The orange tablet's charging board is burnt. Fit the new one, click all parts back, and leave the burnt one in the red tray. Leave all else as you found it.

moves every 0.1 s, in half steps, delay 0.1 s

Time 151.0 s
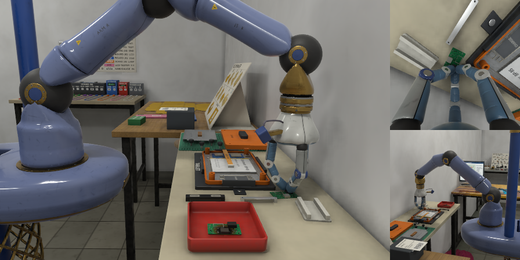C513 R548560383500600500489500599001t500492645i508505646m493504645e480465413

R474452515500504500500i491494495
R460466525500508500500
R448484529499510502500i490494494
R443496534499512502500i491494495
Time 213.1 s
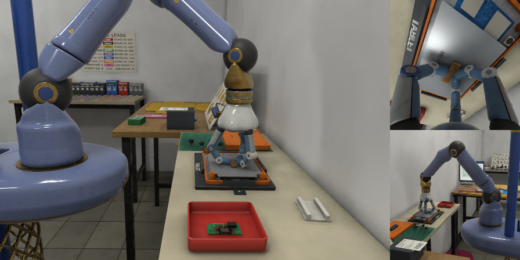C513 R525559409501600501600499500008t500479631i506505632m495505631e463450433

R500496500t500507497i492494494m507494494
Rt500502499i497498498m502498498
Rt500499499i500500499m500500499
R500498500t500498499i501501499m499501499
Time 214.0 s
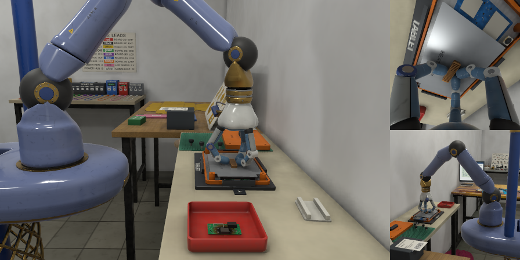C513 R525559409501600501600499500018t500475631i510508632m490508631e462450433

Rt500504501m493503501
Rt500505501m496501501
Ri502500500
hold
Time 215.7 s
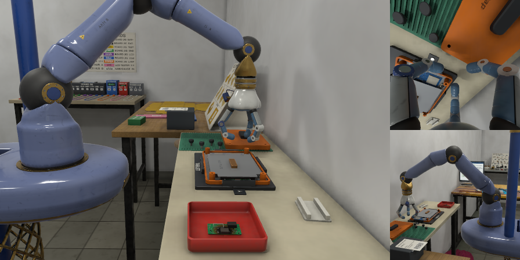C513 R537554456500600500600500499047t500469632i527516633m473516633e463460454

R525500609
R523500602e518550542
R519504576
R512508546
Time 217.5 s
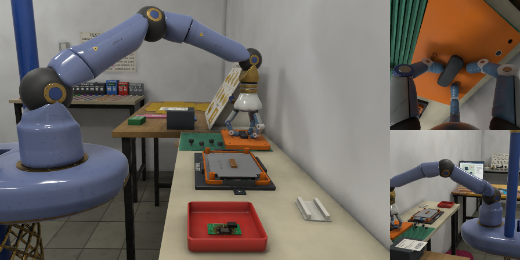C513 R544560482500600500600500498047t500469632i527516632m473515632e469473463

Ri496498500m504498500
Rt500497500i496498500m504498500
Ri496498500m504498500
Ri496498500m504498500
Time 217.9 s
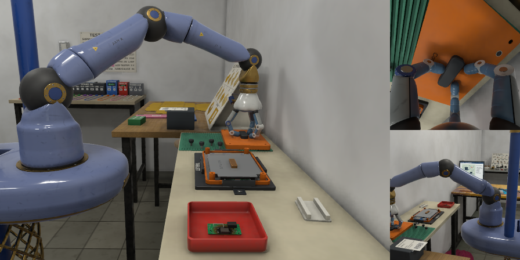C513 R544560482500600500600500498039t500470632i523513632m477513632e469473463

Ri496498500m504498500
Ri496498500m504498500
Ri496497500m504498500
Ri496497500m504498500
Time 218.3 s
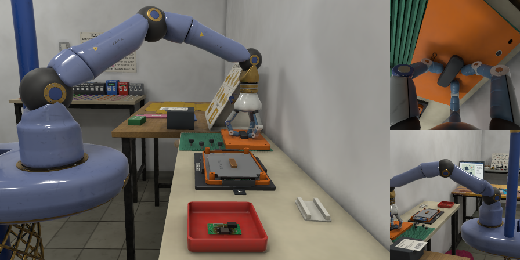C513 R544560482500600500600500498033t500468632i518511632m482510632e469473463

Ri496497500m504498500
Ri496498500m504498500
Ri496498500m504498500
Rt500499501i496498500m504498500
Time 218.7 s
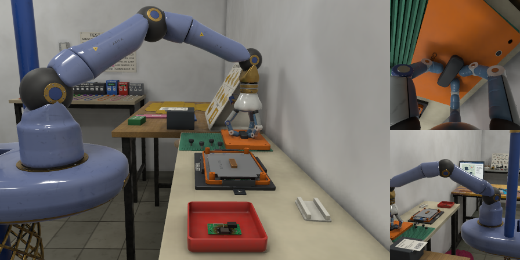C513 R544560482500600500600500498027t500468632i514508633m486508633e469473463

Ri496497500m499500500
Ri495497500m499500500
hold
Ri495497499
Ri495496499
Rt500500501i495496499
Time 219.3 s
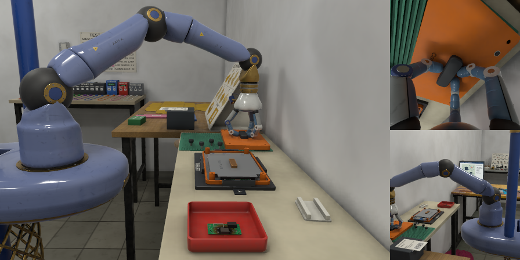C513 R545560482500600500600500498024t500468633i510506633m486508633e469473463

Ri495496499
Rt500502501i497498498m502499499
Rt500505499i494496494m506496496
Rt500508497i490494491m510494493
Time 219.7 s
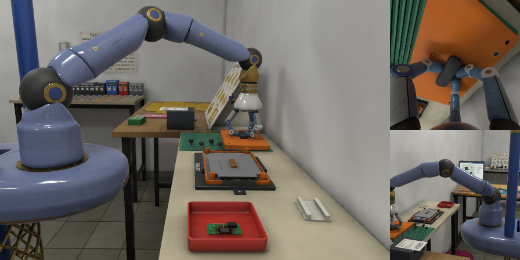C513 R544560482500600500600500498022t500468633i507505634m487508632e469473463

Rt500508497i490493490m509494493
Rt500508497i491492492m507496495
Ri493492493
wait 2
R500484500
R498468493
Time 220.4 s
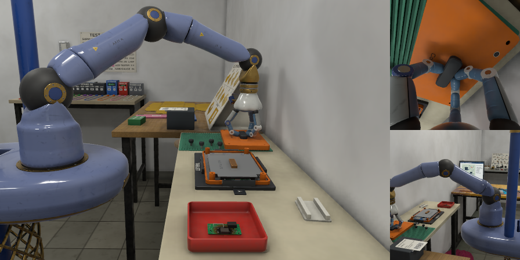C513 R544559482500600500600500498016t500470633i504505631m491506630e469473463

R492456468
R483456436
R477470410
R473486396
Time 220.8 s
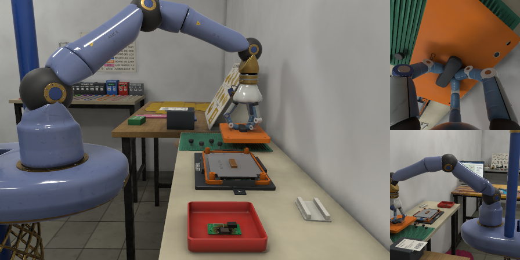C513 R542552473501600501600499498016t500470633i504505631m491506630e466467460

R471498389499498502500e480458464
R469498389
R471498389
R472498388
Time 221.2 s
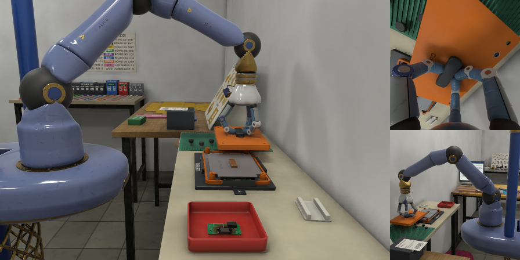C513 R535551448500600501600500499016t500470633i504505631m491506630e461455449

R472500388497498501500
R470500391
R472498394
R474498399t500508496i494491494
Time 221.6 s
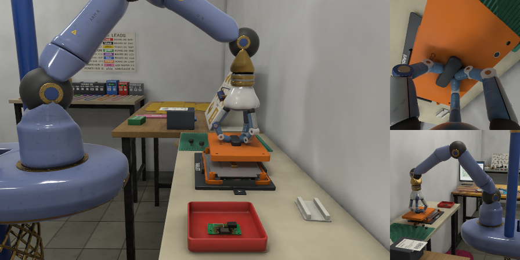C513 R529551425500600501600500500016t500470633i504505631m491506630e459449439

R480504426
R489508456e505500491
R495508484
hold
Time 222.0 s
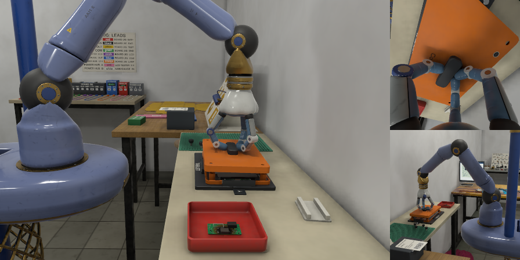C513 R526553414500600500600500500016t500470632i504505632m491506630e459448436

hold
R500498500
R500498500500498500500
hold
hold
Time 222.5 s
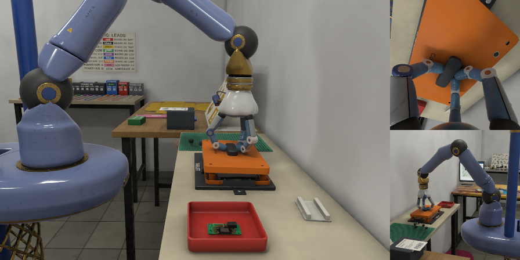C513 R526553414500600500600500501016t500470632i504505632m491506630e459448436

R501502503501500498500
R503504505499498496500
R503508505
R501512503
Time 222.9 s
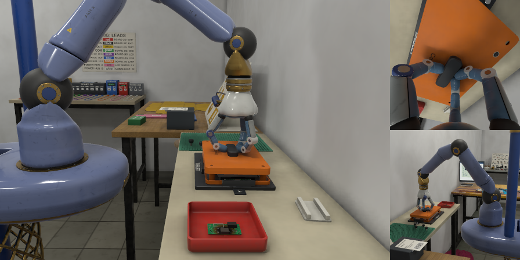C513 R526554415502600500600498502016t500470632i504505632m491506630e459448436

R500516500
R501516498
R500512500
R500510500
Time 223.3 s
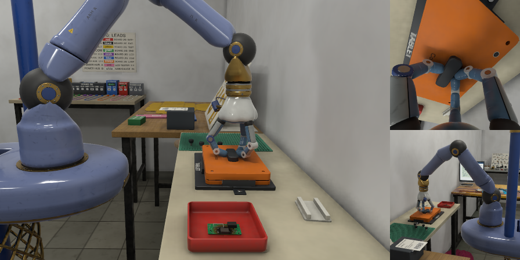C513 R526557415502600500600498502016t500470632i504505632m491506630e460449436

R498512499
R500514500
R500518500t500507498i495490495
R500520500
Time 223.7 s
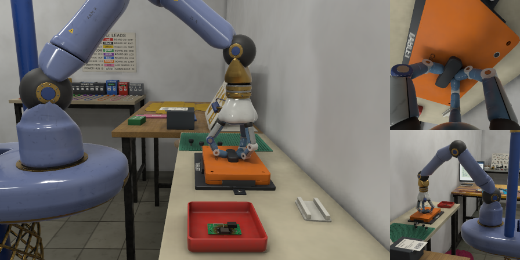C513 R526557415502600500600498502016t500470631i504505631m492506630e461450436

R498522499i493493494
R498524499
hold
hold
hold
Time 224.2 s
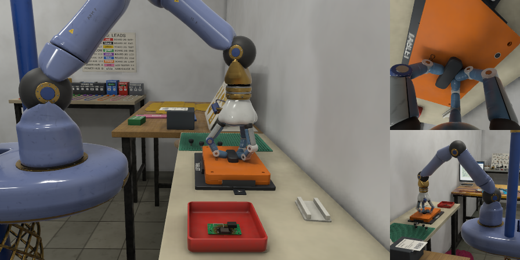C513 R526558415502600500600498502016t500470629i504506630m492506629e461450436

R500510500
R500500500
R500496500
R500494500t500505500i494494496m505496497
Rt500501499i498498498m502499498
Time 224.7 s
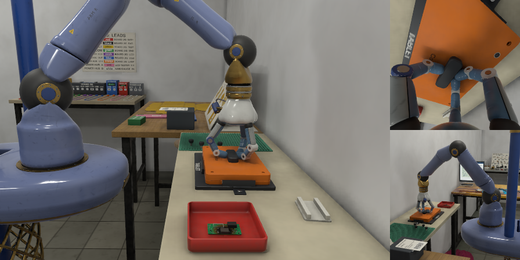C513 R526557415501600500600499502016t500470631i504506631m492506630e461450436

Rt500500499i500500499m500500499
Rt500499500i501501499m499501499
Rt500500501i501501499m499501499
Rt500500501
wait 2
R498484499t500501499
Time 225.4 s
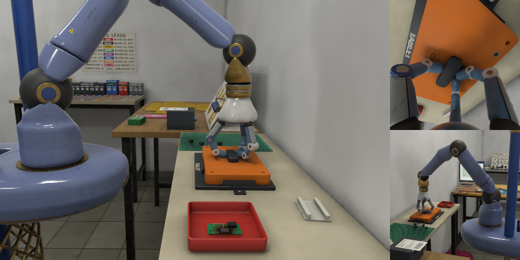C513 R526557415502600500600498502020t500468632i505507631m490507630e460449436

R499468502500496500500t500500501i502497500m498500502
R498460514500474500500t500503500i498495498m502498500
R496464530499450502500t500506499i502498496m503497497
R493478542497430501500t500500499i511505502m494503502
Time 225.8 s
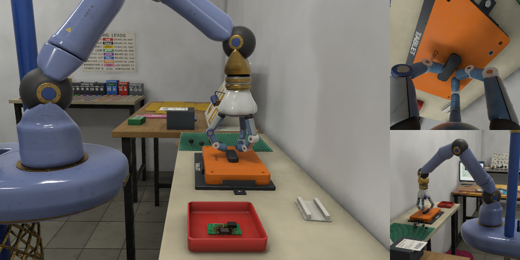C513 R526552416502600500600498509019t500469633i506505631m489507631e457447435

R493492546497420501500t500504500
R493500546499418502500t500506501i509505504e491496501
R493500546499418502500e492496504
R493500548500418500500
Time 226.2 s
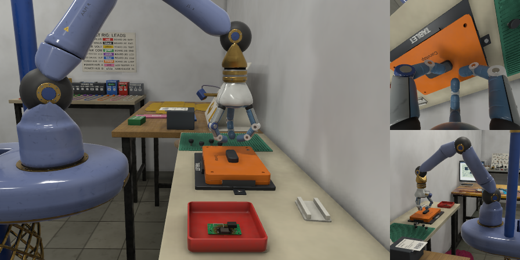C513 R525549425501600500581499559025t500474632i516509632m485509632e454445434

R493500548500418500500t500504500
R493500548500418500500
R493498548499418502500
R493498548499418502500
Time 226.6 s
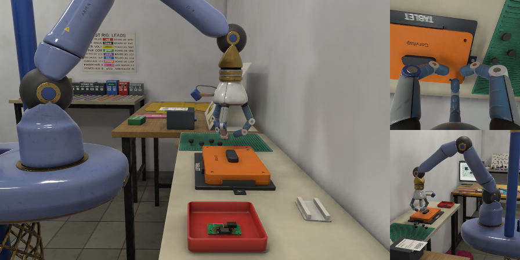C513 R523549437501600500526500597023t500480633i517509632m484510632e453444434

R493500548500418500500
R493500548500418500500
R493500548500418500500
R493500548500418500500e499502508
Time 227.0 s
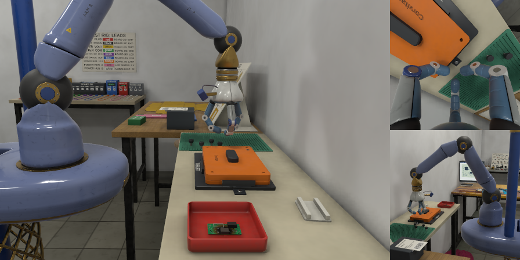C513 R522549445500600500474500597022t500481633i517509632m484510632e453444433

R493502546500418500500
R493512546500422500500
R493524540500430500500
R496532526500456500500
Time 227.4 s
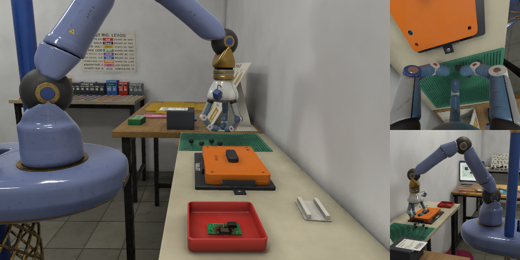C513 R520550455500600500425500566022t500481633i517509632m484510632e454445435

R497532510
R500522500502498501500
hold
hold
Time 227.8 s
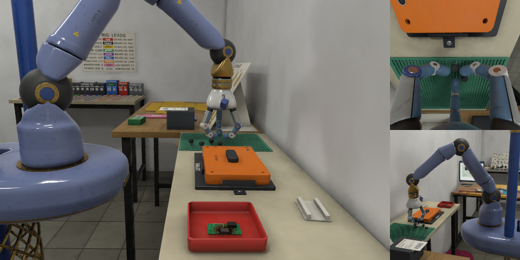C513 R520556459500600500413500550022t500481633i517509632m484510632e457447436

hold
hold
R500512500
R500524500
R500528500
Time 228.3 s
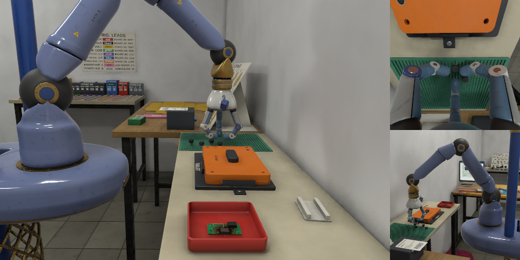C513 R520557459500600500413500550022t500481633i517509632m484510632e458448436

R500524500
hold
R500504500
hold
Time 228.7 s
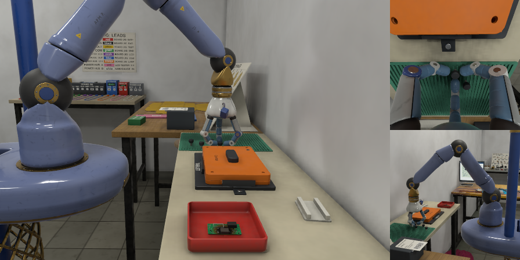C513 R520561459500600500413500550022t500481633i517509632m484510632e459449437

Rt500505500i496498500m504497500
hold
Ri496498500
Rt500504500i496498500m504498500
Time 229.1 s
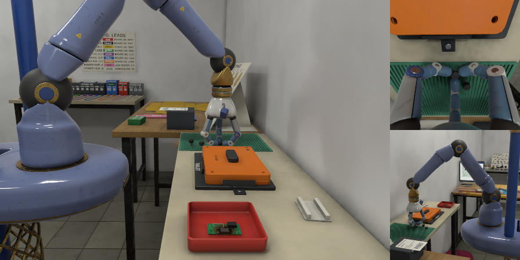C513 R520561459500600500413500550015t500485633i513508633m487507633e459449437

Rt500499500i499500500m501500500
Rt500502498i496497497m504498497
Rt500505496i492495494m508495494
Rt500508495i490494492m510494492
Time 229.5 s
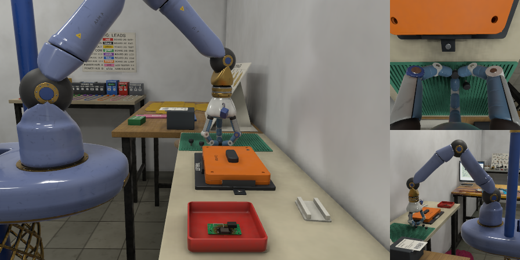C513 R520561459500600500413500550012t500486632i512507632m488507632e459449437

hold
Ri491495494m509495494
hold
hold
R500486500
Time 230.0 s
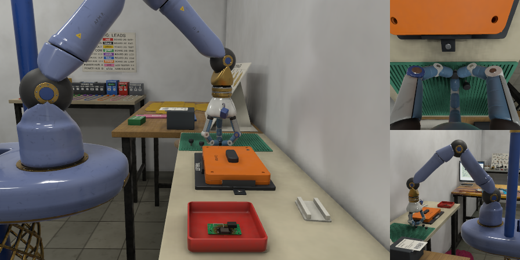C513 R520561459500600500413500550011t500486632i512507631m489506631e459449437

R499468496498502499500
R495444482498514499500
R494434462500530500500
R491448432500550500500
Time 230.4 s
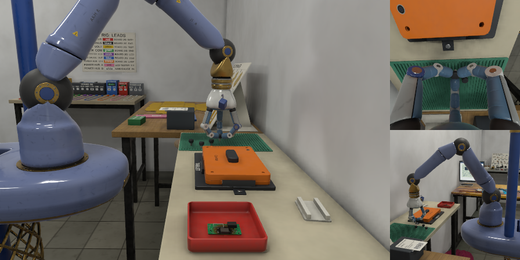C513 R519552455500600500419500559011t500486632i512507631m489506631e454445434

R488474410500568500500
R485492398500578500500
R486498396500580500500
R486500396499580502500e487492483
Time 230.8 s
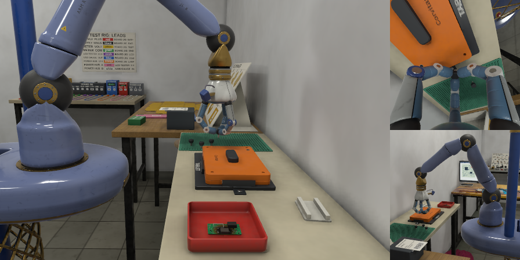C513 R516548435501600500460500592011t500486632i512507631m489506631e448441428

R486500396499578502500e490494486
R485500398499578502500
R486500396500578500500
R486500396500578500500
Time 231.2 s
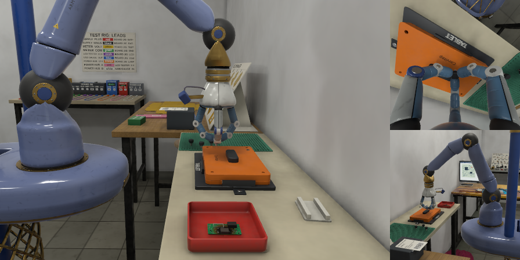C513 R513548416500600501509499600011t500486632i512507631m489506631e447440425

R485500398498578499500
R486504403497576501500
R487510412499568502500
R492520442500542500500
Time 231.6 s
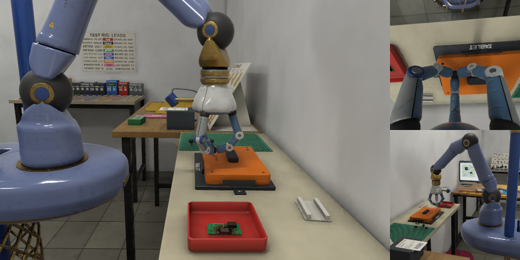C513 R510549396500600500560500580011t500486632i512507631m489506631e447440421

R497526476498518499500
R499520496
hold
hold
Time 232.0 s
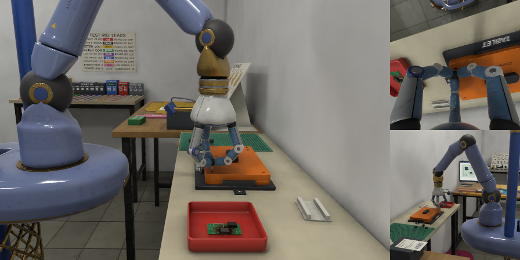C513 R509553390500600500571500571011t500486632i512507631m489506631e451441420

hold
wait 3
R501506503497500501500t500509493i488493491m512492491
R503512503495500503500t500510493i487492490m513492490
R504514501
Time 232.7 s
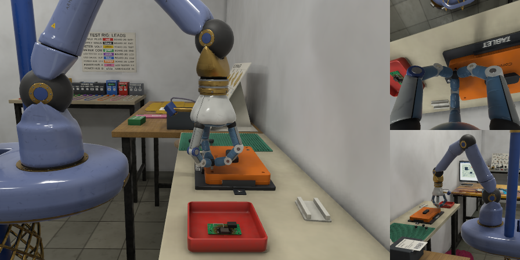C513 R509553391500600499570501571011t500487632i512507631m489506631e451442420

R501512498
R500512500
R500512500
R500514500
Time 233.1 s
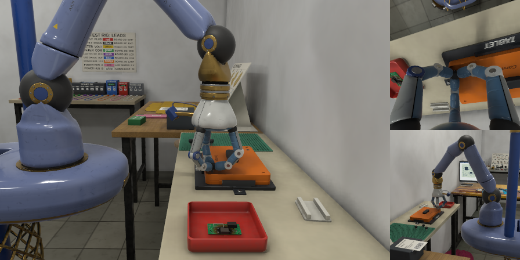C513 R510556391499600497570503571010t500487631i511506631m489506631e453443421

R500514500
R500516500
R500516500
hold
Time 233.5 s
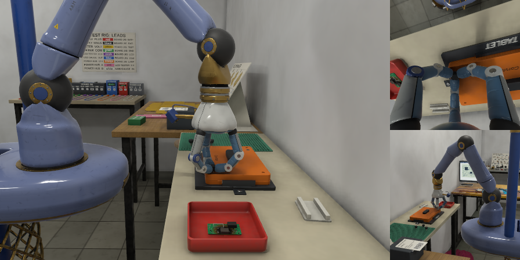C513 R510557391499600497570502571010t500487630i511506630m489506630e454443421

Ri488492493m512493492
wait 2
R500504500
R500500500t500507496i491494495m509494494
R500498500t500503499i496498498m504498498
